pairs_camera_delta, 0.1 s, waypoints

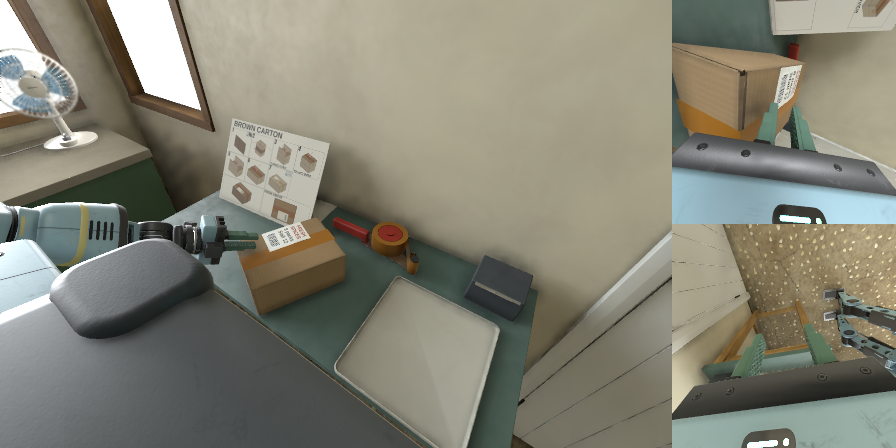R 478 297 325, 1 76 65, -56 54 -62, 55. L -213 42 703, 82 4 57, 35 -82 -46, 18. Base. Head 35 40. Camera 621, 0 -76 -64

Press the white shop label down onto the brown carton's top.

R: position x=+0 y=+0 z=+0 rotation rx=-0.1 ry=+0.0 rz=+0.2 | L: position x=-1 y=+0 z=+0 rotation rx=-2.6 ry=-3.5 rz=+4.1 | base forward=+0 left=+0 turn_left=+0.0 | head pan=-0.2 tilt=+0.0
